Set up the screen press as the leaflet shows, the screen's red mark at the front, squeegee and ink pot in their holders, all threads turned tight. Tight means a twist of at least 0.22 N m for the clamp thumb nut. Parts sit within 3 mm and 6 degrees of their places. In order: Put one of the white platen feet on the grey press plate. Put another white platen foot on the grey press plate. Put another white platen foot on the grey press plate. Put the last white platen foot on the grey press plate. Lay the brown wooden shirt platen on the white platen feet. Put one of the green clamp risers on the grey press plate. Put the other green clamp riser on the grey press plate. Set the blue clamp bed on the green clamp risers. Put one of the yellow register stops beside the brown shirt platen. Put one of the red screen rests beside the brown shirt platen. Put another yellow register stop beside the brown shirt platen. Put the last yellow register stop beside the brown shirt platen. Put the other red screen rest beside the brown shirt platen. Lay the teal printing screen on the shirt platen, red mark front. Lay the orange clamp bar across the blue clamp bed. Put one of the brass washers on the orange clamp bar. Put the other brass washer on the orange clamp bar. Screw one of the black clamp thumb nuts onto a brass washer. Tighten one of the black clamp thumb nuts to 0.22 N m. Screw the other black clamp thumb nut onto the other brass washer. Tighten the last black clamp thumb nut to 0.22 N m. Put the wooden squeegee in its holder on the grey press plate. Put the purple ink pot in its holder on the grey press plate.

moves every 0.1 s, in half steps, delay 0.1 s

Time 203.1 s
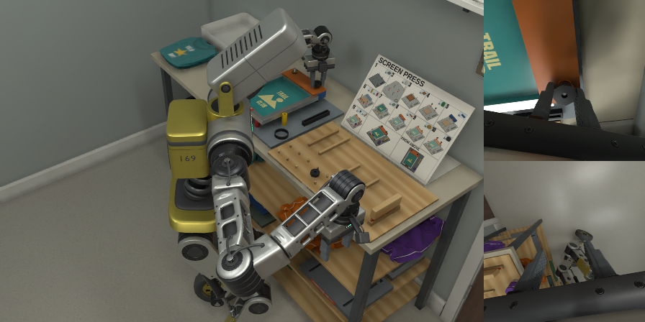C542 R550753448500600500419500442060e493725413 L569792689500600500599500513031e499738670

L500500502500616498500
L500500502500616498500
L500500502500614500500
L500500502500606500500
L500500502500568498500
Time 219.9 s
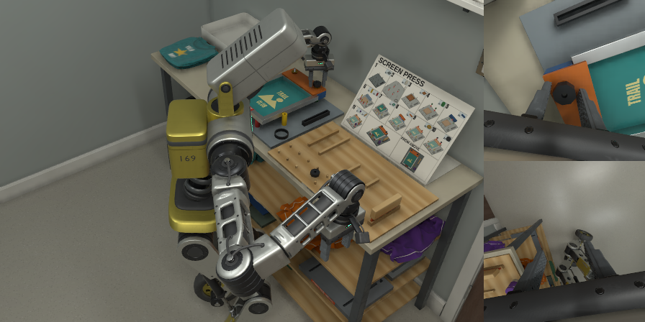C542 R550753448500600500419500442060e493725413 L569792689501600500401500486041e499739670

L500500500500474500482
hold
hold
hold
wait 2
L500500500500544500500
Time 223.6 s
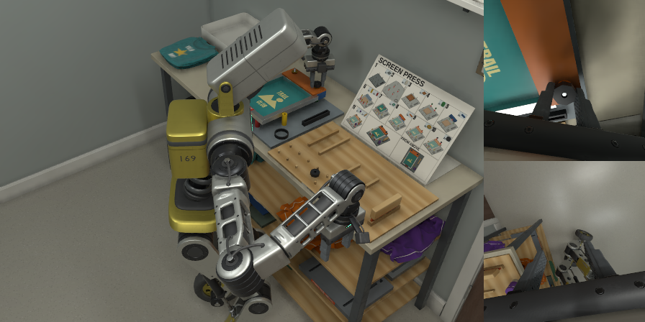C542 R550753448500600500419500442060e493725413 L569792689500600500599500512031e499738670

hold
hold
hold
L500500500500518500500
L500500500500538500500
L500500500500546500500
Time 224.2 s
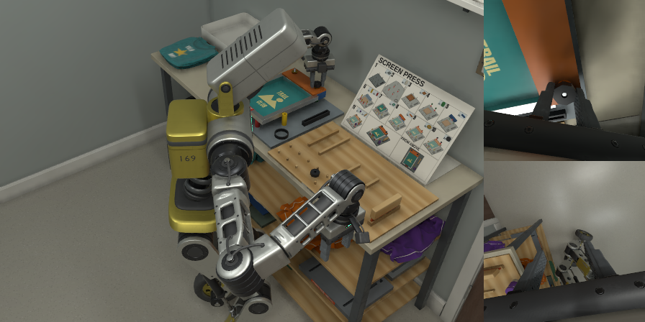C542 R550753448500600500419500442060e493725413 L569792689500600500599500512031e499738670

L500500500500542500500
L500500500500528500500
hold
hold
hold
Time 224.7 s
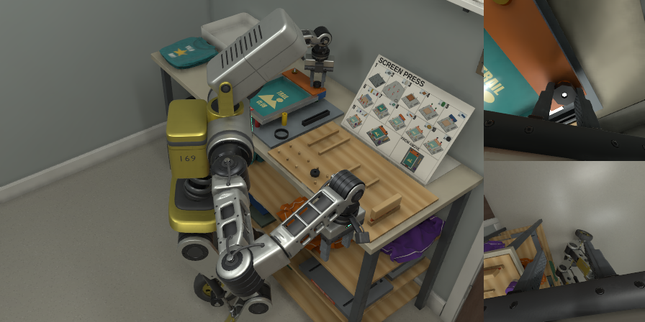C542 R550753448500600500419500442060e493725413 L569792689500600500599500485031e499738670

hold
L500500500500516500500
L500500500500528500500
L500500500500530500500
L500500500500528500500
L500500500500518500500
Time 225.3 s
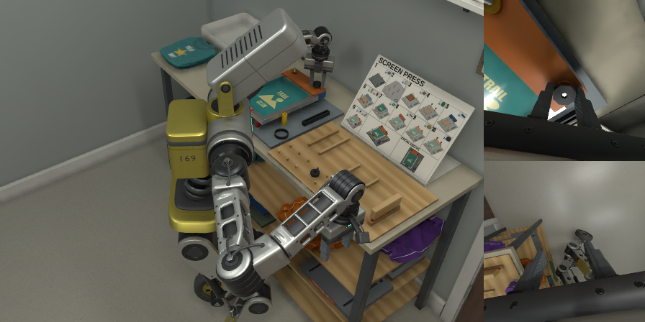C542 R550753448500600500419500442060e493725413 L569792689500600500596500472033e499738670

hold
L500500500500504500500
hold
hold
L500500500500504500510
hold
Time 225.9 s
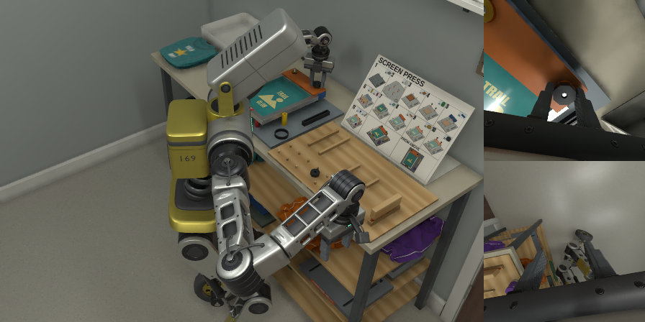C542 R550753448500600500419500442060e493725413 L569792689500600500594500465033e499738670

L500500500500502500500
hold
L499486496500498500500
L499462488500492500500
L497456468500474500500
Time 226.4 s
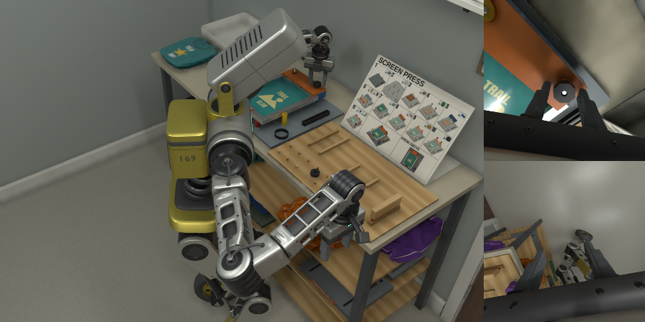C542 R550753448500600500419500442060e493725413 L569790689500600500594500465043e499738670

L492474436500450500500
L492494414500432500500
L492504406500426500500
L492508406498426500500
L490508406498426500500
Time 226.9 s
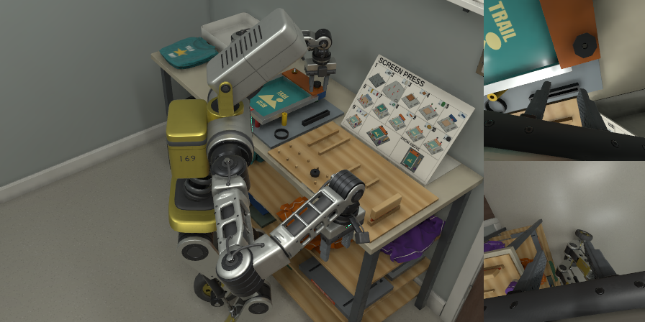C542 R550753448500600500419500442060e493725413 L567786669500600500599500517043e495735672

L490508408498424500500
L492508408500424500500
L492508408500426500500
L490508406498426500500
L490508406498424500500
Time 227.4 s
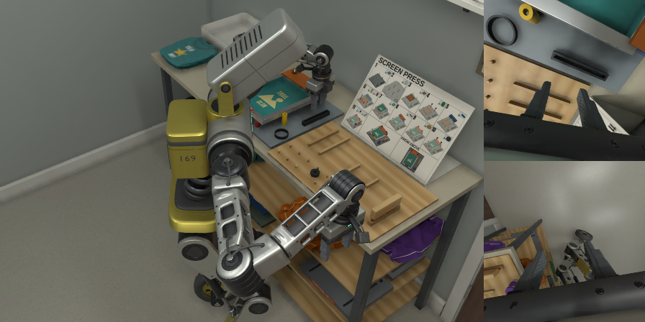C542 R550753448500600500419500442060e493725413 L564788644500600500566499575043e497737671

L492508406498424500500
L492508408498426500500
L492508408500426500500
L490506408500426502500
L490506408500424500500
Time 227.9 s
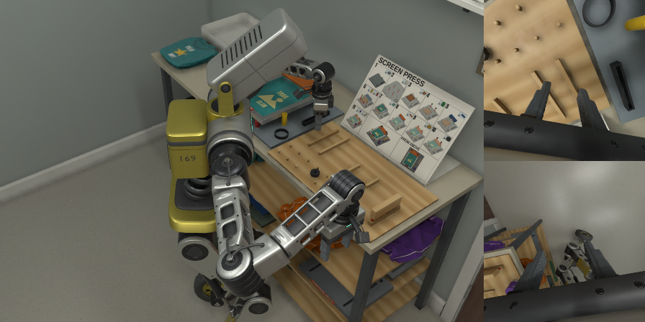C542 R550753448500600500419500442060e493725413 L562790619500600500503500600043e506746667

L492508408500424500500e557528463
L492508406498426500500e562510464
L492508406498426500500e563506460
L490508408498424500500e564502454
L491514410500428500500e562498454
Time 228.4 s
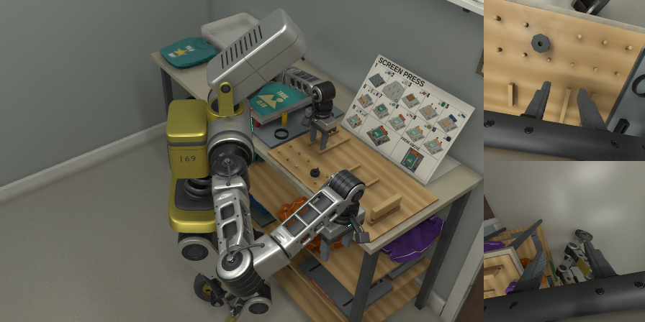C542 R550753448500600500419500442060e493725413 L559792594500600500439500579043e522753656

L492522416500432500500e555510449
L494528436500446500500
L496530462498468500500
L499524484498486500500
L499512496
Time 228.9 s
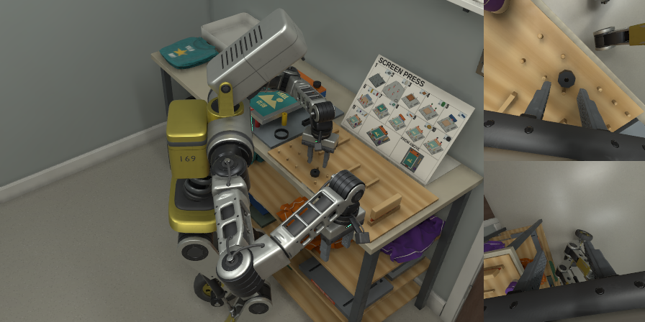C542 R550753448500600500419500442060e493725413 L557799578500600500410500544043e533756645

hold
hold
L496526501500498500500
L492550500
L494552501
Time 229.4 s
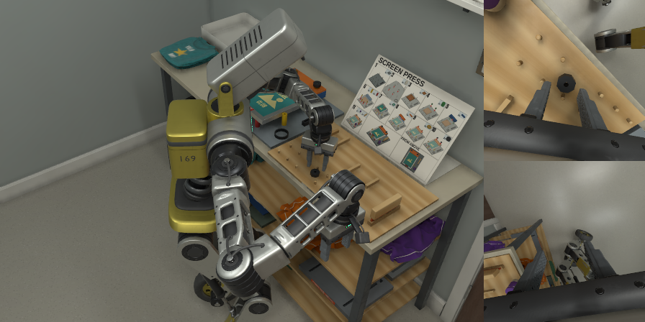C542 R550753448500600500419500442060e493725413 L557803578500600500409500542043e532758645

L498540500
L500522500
L500508500500500500481
hold
hold
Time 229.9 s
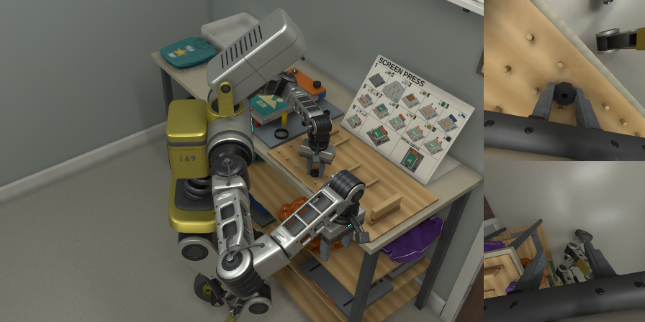C542 R550753448500600500419500442060e493725413 L556810578500600500409500542031e530761645

hold
L500494500
L500470500
L500440502
L500416508500496500500e518460506
L498404519500492500500e518438517
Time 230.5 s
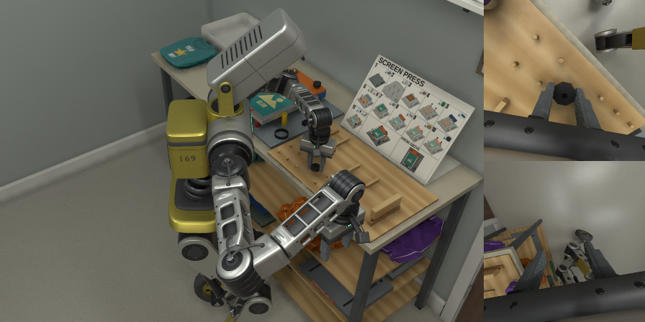C542 R550753448500600500419500442060e493725413 L556802578500600500409500542031e531759645

L498416546500480502500e494436540
L496438575500468502500
L494464595500458502500
L492484604500454500500
L492496606500452500500
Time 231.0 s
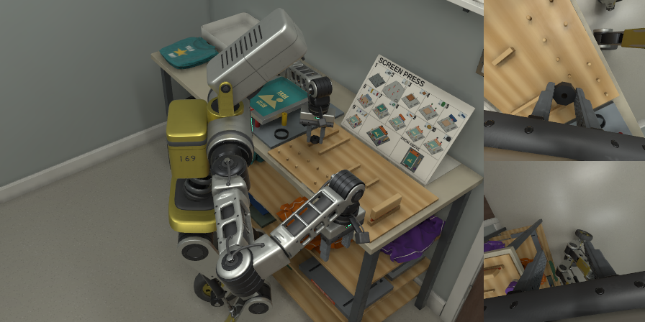C542 R550753448500600500419500442060e493725413 L555785595500600500401500516031e526745656

L492500606500452500500
L493500608500452502500
L493500608502454502500
L495500608502454500500
L494500606500452500500
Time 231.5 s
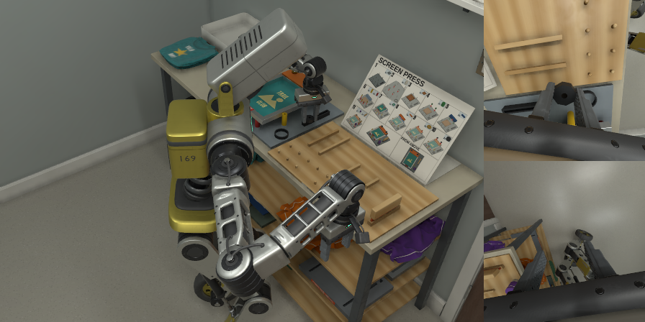C542 R550753448500600500419500442060e493725413 L554784624500600500404500473031e501736670

L493500608500452500500
L493500608502452500500
L493500608502452500500
L494500606500454500500
L492500606500454500500
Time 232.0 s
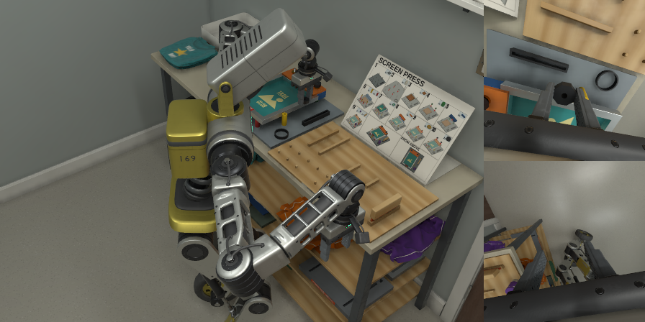C542 R550753448500600500419500442060e493725413 L552784653500600500425500433031e484726673

L492500606502452500500
L493500608502452500500
L493502608500452500500
L493500608500452500500
L494500606502454500500
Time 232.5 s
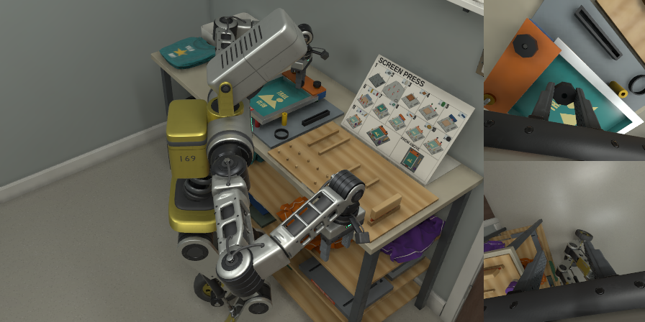C542 R550753448500600500419500442060e493725413 L550785682500600499461499408031e479722673

L494500606502454500500
L494500606502454500500
L495500601502456500500
L495500591502460502500
L497500570500468502500
